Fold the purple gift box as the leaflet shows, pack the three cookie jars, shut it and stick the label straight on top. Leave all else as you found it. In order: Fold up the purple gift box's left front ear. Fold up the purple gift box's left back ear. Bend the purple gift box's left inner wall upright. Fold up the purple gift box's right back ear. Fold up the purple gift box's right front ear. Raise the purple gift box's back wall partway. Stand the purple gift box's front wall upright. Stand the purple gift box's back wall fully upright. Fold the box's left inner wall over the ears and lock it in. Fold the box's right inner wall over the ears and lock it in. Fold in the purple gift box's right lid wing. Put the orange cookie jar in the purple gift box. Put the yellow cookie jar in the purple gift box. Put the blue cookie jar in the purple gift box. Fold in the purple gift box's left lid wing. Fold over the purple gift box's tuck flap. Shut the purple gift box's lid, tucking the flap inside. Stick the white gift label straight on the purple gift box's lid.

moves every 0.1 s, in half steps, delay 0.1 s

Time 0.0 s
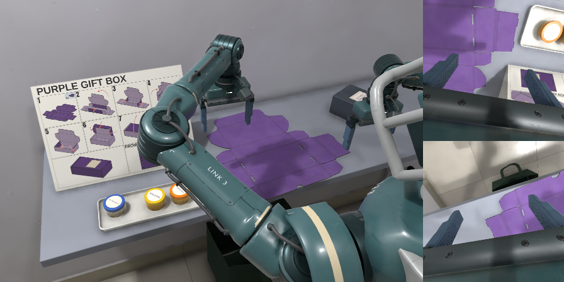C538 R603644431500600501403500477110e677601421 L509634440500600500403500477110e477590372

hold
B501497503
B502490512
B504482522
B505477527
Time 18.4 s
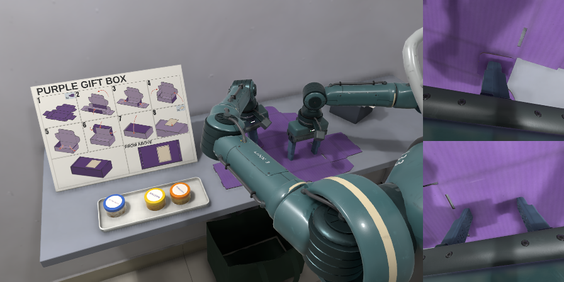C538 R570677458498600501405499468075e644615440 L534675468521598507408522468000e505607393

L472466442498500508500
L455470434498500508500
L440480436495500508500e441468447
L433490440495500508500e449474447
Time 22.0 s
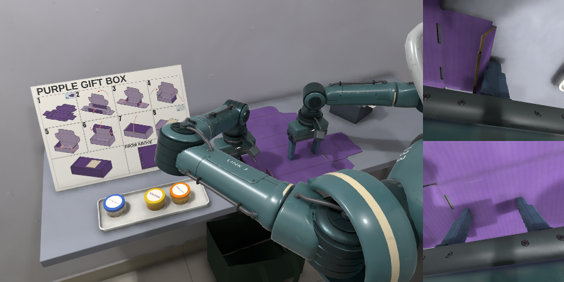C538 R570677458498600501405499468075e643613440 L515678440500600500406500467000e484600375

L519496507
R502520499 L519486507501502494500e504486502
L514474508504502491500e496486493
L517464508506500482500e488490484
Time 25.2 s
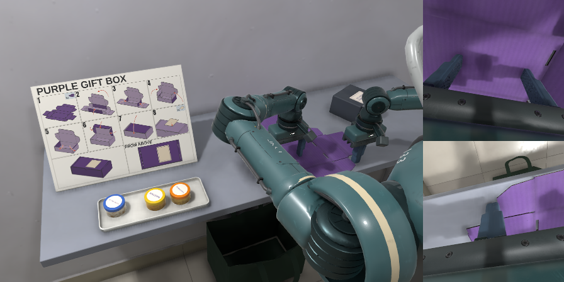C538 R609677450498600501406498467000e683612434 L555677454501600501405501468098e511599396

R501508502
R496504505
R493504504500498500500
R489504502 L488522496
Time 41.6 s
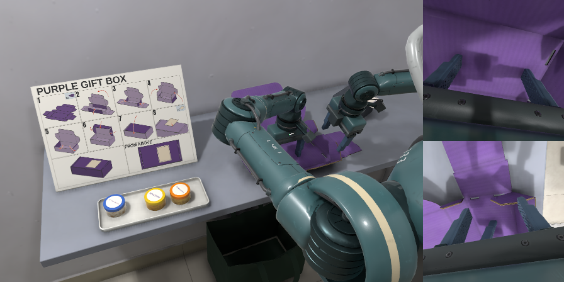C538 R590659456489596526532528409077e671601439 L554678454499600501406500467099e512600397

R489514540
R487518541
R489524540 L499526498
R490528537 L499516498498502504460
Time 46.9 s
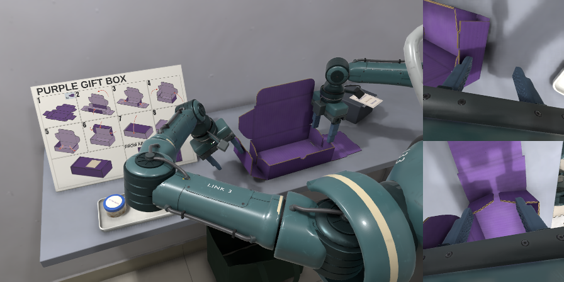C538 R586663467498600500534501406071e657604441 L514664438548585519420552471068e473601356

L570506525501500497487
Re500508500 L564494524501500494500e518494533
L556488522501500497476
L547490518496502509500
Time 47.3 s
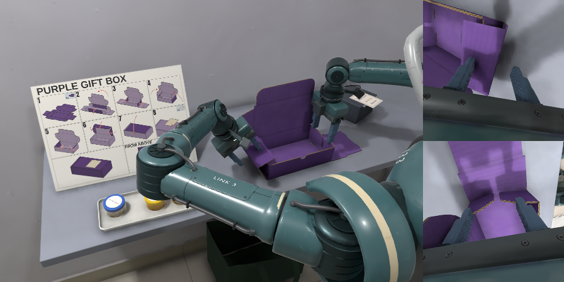C538 R586663468498600501534501406071e657603441 L529665444551583520422555471056e476602364

R504524495 L534498514492500521500
L520510509489500528500
L508520505488500533500
L501526502487500536500
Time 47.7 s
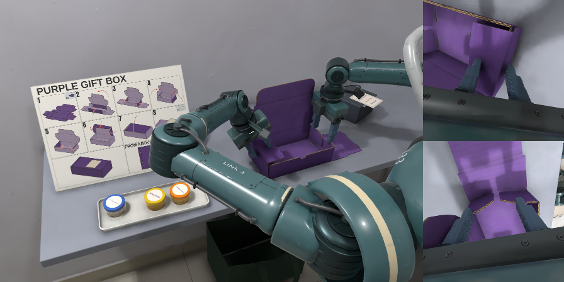C538 R586663468498600501534501406071e657603441 L537664447540590516415543469041e482597373

L498526501487500536497e547470546
L501524502485500537500
L501522502485500537497
L501522502486500534500
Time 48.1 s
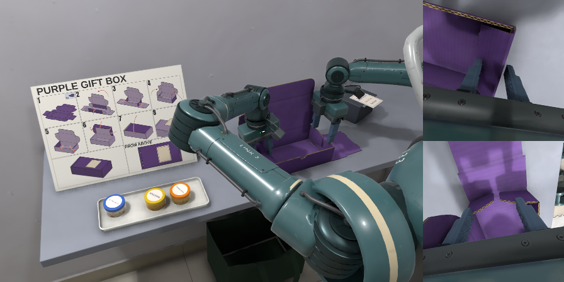C538 R586663468498600501534501406071e657603441 L537669447514599506407515466038e493591383

L497518502490500534484
L493512507505500527500
L497506514523504519500
L498506520533506515500e500474493
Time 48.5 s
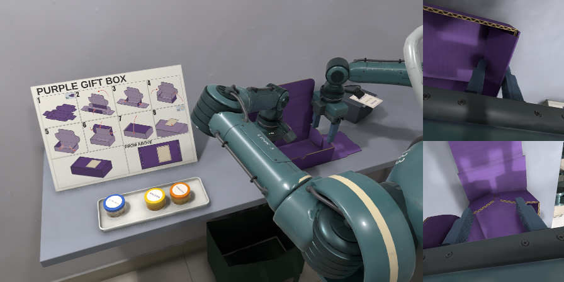C538 R586663468498600501534501406071e657603441 L535671447489599501407490465024e502588390

R502524496496498498500 L496506521534506514500
L494506520534504514496e493490493
L492506521536504516500e490504495
L489508521535504518500e494506499
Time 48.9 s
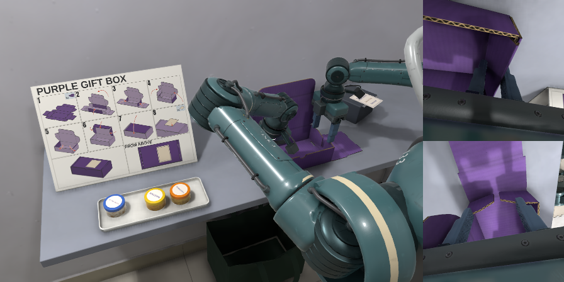C538 R586663468498600501533501406071e657603441 L534671450480595524407489466023e501584388

L489508521534504517496e496512500
L485510521534504517508e490524499
L483512522537502517490e495528503
L481514523534502517508e493540504
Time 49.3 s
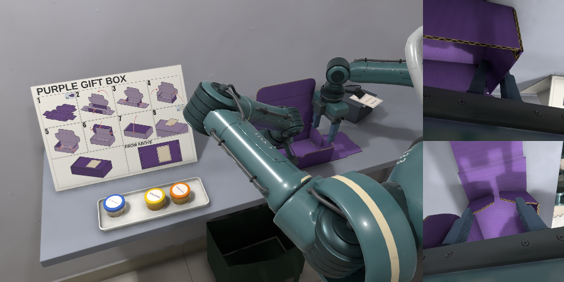C538 R586663468498600501533501406071e657603441 L533670452472584547406487468022e498586386

L481516523531500516500e490548504
L481518519523496514500
R498504504500500500500 L499504503496500498500
hold
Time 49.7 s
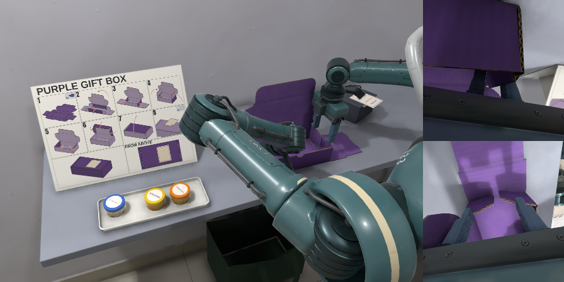C538 R586663467498600501534501406071e657603441 L532670455467570564407485467022e496591386

hold
hold
hold
R504514495496498498500 L494510501506498506500e510502508
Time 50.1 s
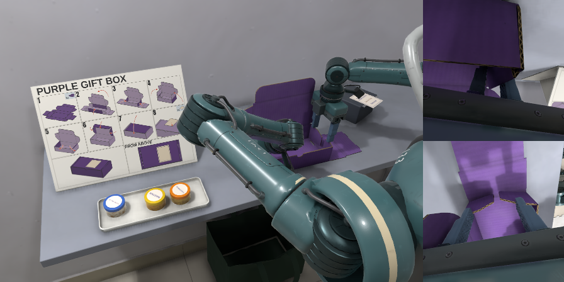C538 R586663468498600501534501406071e657603441 L532670455469573561406487468021e495591385

R507524489495498496500 L489516502511496510500
R507526489 L489518502507496507500
hold
L492518502499496503500
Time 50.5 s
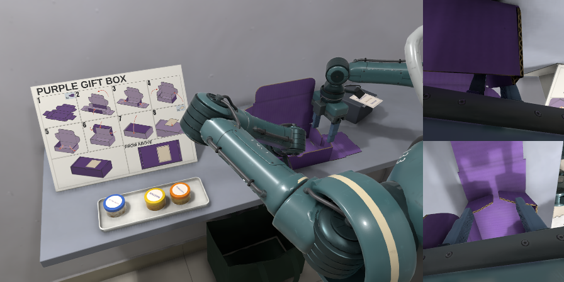C538 R586663468498600501534501406071e657603441 L531670455466568564407485467021e497591387

hold
hold
hold
hold
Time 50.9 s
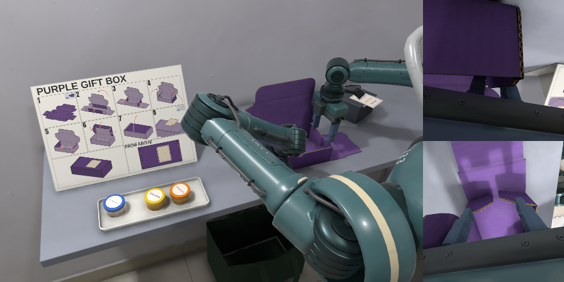C538 R586663468498600501534501406071e657603441 L531670455465568564407484466021e497591387

hold
hold
hold
L492516502
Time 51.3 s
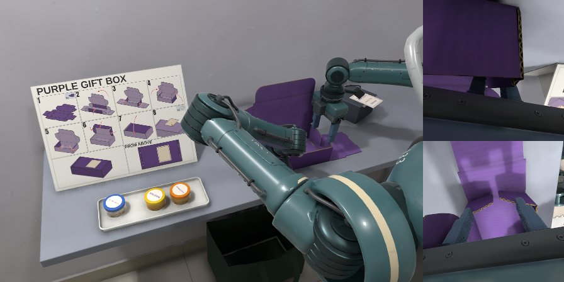C538 R586663468498600501534501406071e657603441 L531670455465568564407484466021e497591387

L492518502
L491528508498504501500e492528498
L491538512498510501490e480540491
L491540512497508499490e487534494
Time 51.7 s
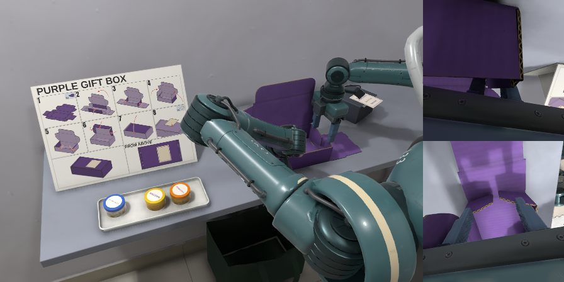C538 R586663467498600501534501406071e657603441 L531671455466568565407484468021e496593386

L493538511
L492542510
L492548510496498505503
L492552510
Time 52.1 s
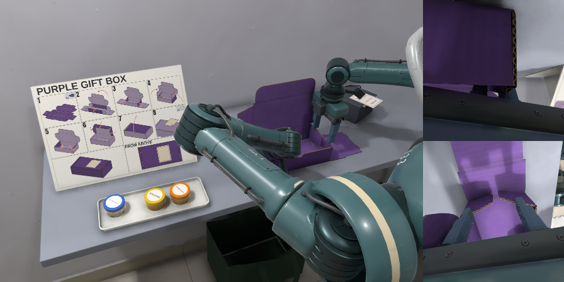C538 R586663467498600501534501406070e657604441 L531671456470568567405486472015e493595384

L492546510499498503500
L492548510498498501497
L492550510
L492550510499498503496
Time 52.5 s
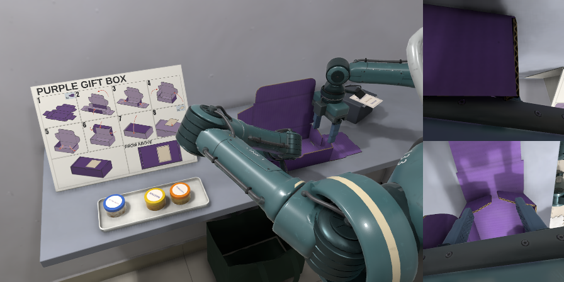C538 R586663467499600500534500406070e657604441 L531673456469568566405485472019e494596385

L492548510499498503509
L493534511499500503500
L495520510
L493516511
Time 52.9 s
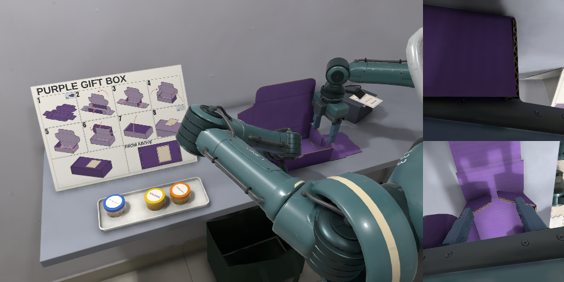C538 R586663467499600499534500406071e657604441 L531674456469569565405484471019e494596385

hold
hold
L495506508504500502503
R502526499499498498497 L496498505
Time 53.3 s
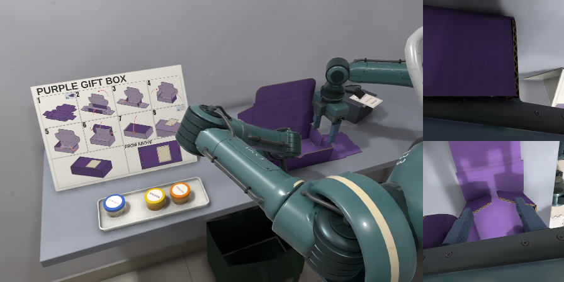C538 R586663467499600499534500406071e657604441 L531674456469570565405484472019e494596385

L495494515
R502526499500500500500 L492498526e505496504
R503526501 L491504524e505498504
R503526501502498499500 L494506513e505498504
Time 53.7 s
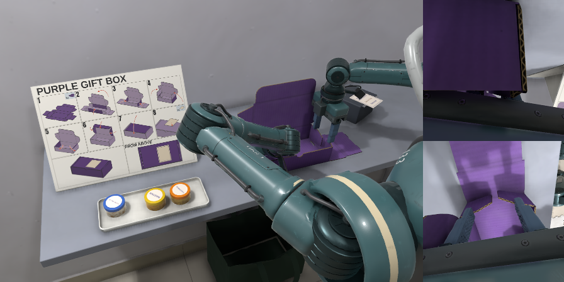C538 R586663467498600500534501406067e658604441 L530672458468569566406484472022e494596385

L495506508e501504502
R502526499 Le501506502
hold
hold
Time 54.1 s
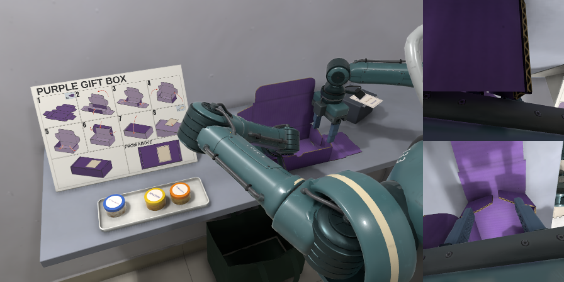C538 R586663467498600502534502406067e658603441 L529672459468568566406483471022e495596386

L496514505
L498520504500500500491
L498522504
L497524502
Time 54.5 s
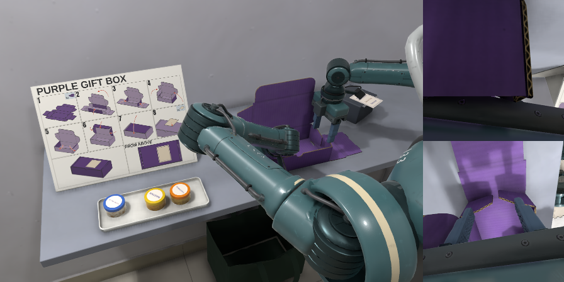C538 R586663467498600502534502406067e658603441 L529673459468568566406484471017e495596386

L498530504
L498536504498502501503
L498544504
L498546504499500503500
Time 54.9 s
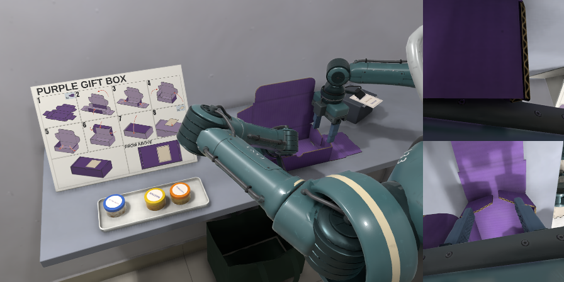C538 R586663467498600502534502406067e657603441 L529674459469569565405484472019e495597386

L496544505
L496546505
hold
L496542505
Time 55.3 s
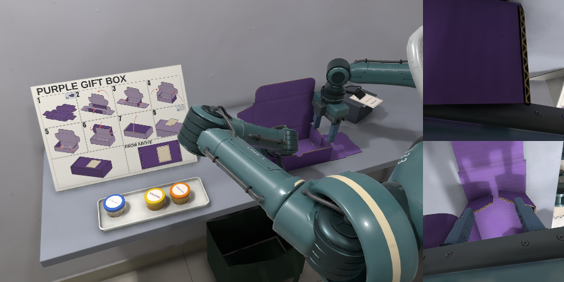C538 R586663467498600502534502406067e657603441 L529674459469570564405484472019e495597386

L497526507
L497512507e505506504
L497508507
hold
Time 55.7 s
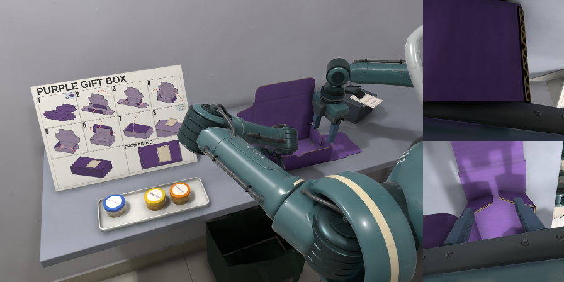C538 R586663467498600502534502406067e658603441 L529674459469571563405484472019e495596386

hold
hold
R505506497497514499500 L499518506504500502496
R508488498496530498460 L499524506
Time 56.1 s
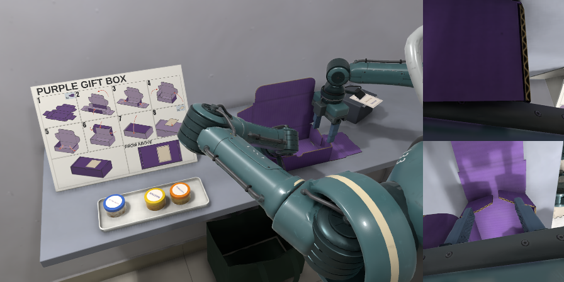C538 R586663467498600502533502406067e658603441 L529674459468569565406483472018e495596386

R514472503499536498460
R523464507500534500460 L498524504503500501496
R533472508500534500460
R537480507500536500460
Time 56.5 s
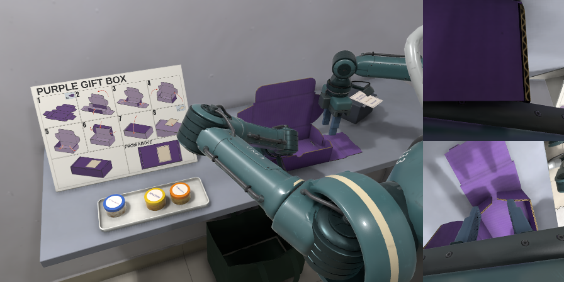C538 R591657467499600501507501400041e661601441 L529674459469569565405485471016e495597386

R540490508497536499464
R542498512497536499500e535490492
R543502513500536500500
R542504512500534500500
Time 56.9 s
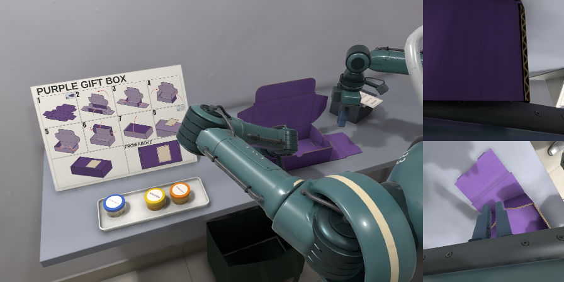C538 R600654469499600500479500402005e669599439 L529674459469570565405485471016e494597386

R542512512499534498500
R541520513497534499500
R538526512497536499500
R534530514500536500500
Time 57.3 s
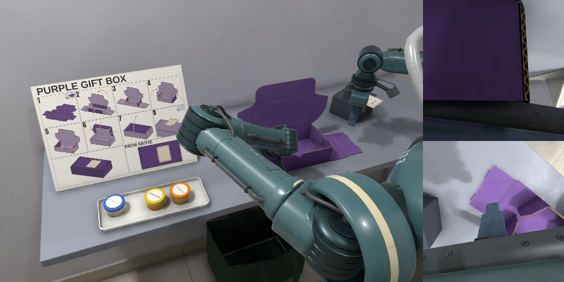C538 R610657471499600500454499411000e676600437 L529674459469570565405485471016e494597386

R528534515500534500500
R526540515499534498500
R520542513499536498500
R517544513500536500500
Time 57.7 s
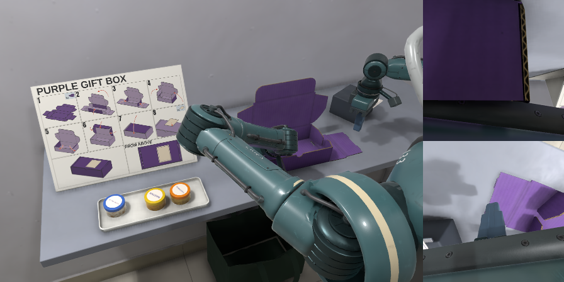C538 R616664473499600500432499427000e681603436 L529674459469570565405485471016e494597385

R513544513500536500500
R510544513500534500500e502514499
R507540512500534500500e498506501
R505536509497536499500e496510500
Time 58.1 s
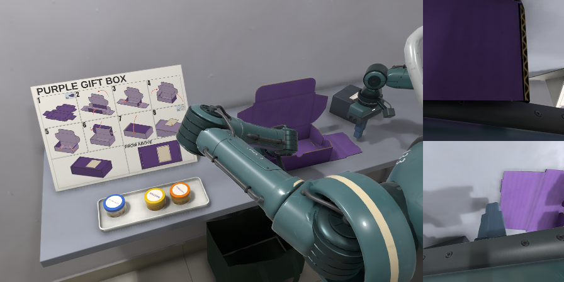C538 R619673475499600500415499448000e682607435 L529674459469570565405485471015e494597385

R502526508498536501500
R501518506500532500500
R500512504500520500500
hold
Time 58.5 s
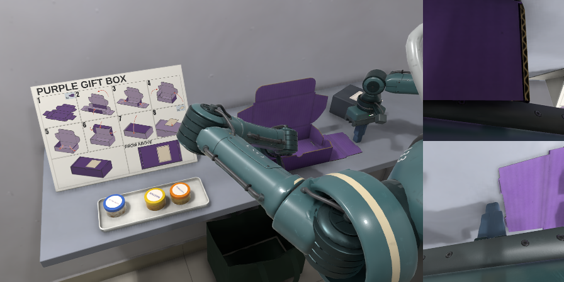C538 R620677476498600500404498471000e681609435 L529674459469570565405485471015e495596386

hold
R490480492
R476458477
R450458465
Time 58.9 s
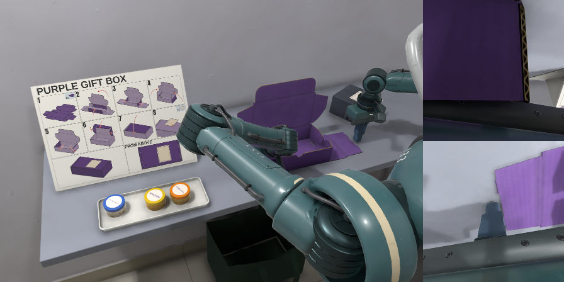C538 R618674475498600500404498472000e682608435 L529674459469570565405485471015e494596386

R427474458e463486516
R412488460e444490520
R408498465e428500521
R404500470e420502519
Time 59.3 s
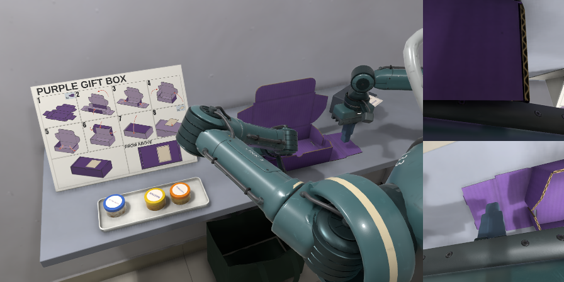C538 R602669465498600500404498472000e675605438 L529674459470570565405485471015e494597385

R407504471e418504515
R420506477499500498500e428504509
R442502486e447500505
R492502502
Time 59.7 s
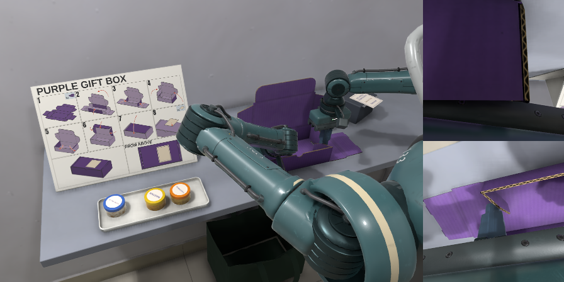C538 R583669459499600499404499472000e658606441 L529674459470570565405485471015e494597386

R542504519
R572502529
R584502533
R587502538
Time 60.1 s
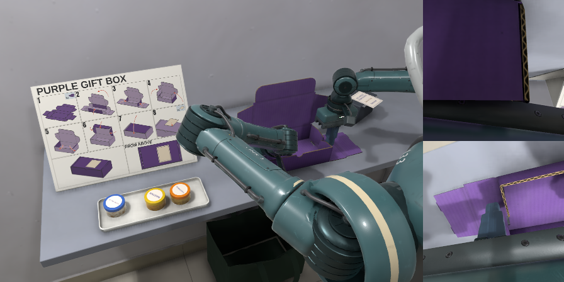C538 R593668462499600499404499472000e663606440 L529674459470570565405485472015e494597385

R586502541e565494483
R584506545e559492482
R578514543500500500500
R560530536
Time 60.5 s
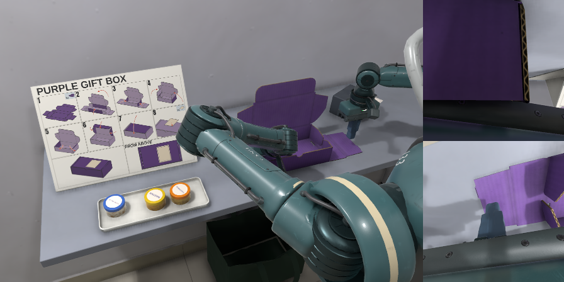C538 R612669471499600500404499472000e677605437 L529674459470570565405485472015e494597385

R539542525
R520544513
R507534507
R502520503
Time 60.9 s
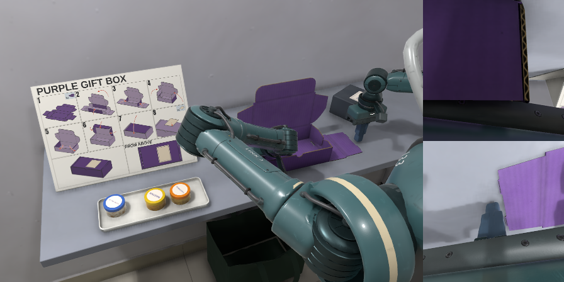C538 R620677476499600500404499472000e682608435 L529674459470570565405485472015e494597385

hold
hold
R491508501
R483508499
R476508496498500501500
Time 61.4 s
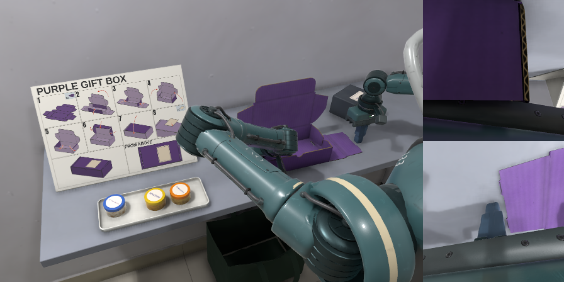C538 R620677476499600500404499472000e682609435 L529674459470570565405485472015e494597385

R476506496
R482500497
R487490498
R485476498495498508500
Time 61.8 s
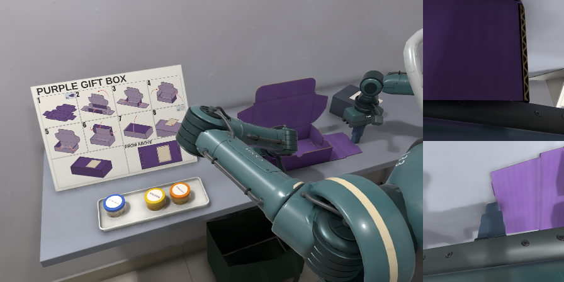C538 R618677475500600500404500472000e680609436 L529674459470570565405485472015e494597385

R479466496495500515500
R465458493492500526500
R450456488490500534500
R427468481488500538500
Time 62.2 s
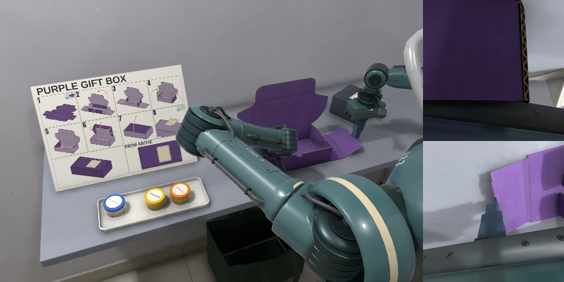C538 R615670474490599497404490473000e683608435 L529674459470570565405485472015e494597385

R415492480490498534500
R442536486496498512500e479512508
R485574498502500485500e471510511
R508566505507500472500
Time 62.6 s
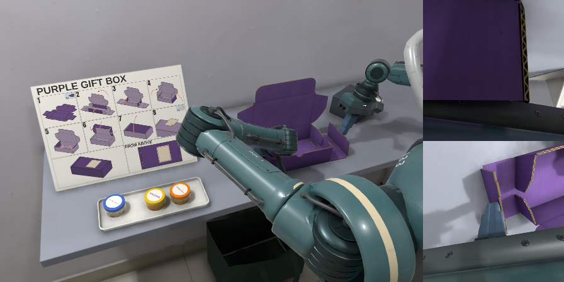C538 R603667470471595492408470473000e682610435 L529674459470570565405485472015e494597385

R512550504508500467500
R504534502507500470500
R490518499507498477500
R485508498503498486500
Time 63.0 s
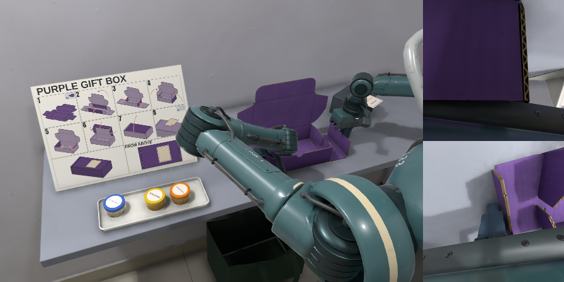C538 R604677471493600497404492472000e674610438 L529674459470570565405485472015e494597385

R479506496
R479498496
R479490496
R475476497496500512500
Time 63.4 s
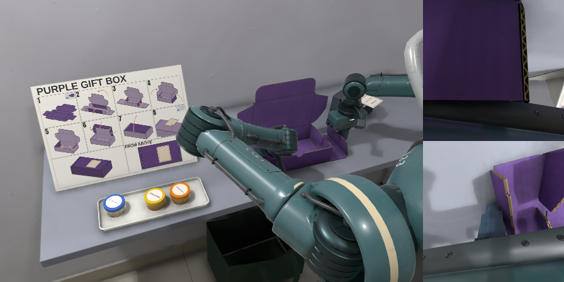C538 R604677471501600500404500472000e670609439 L529674459470570565405485472015e494597385

R469464496494500520500
R463458493493500530500
R454460491491500539500
R442468486488500542500
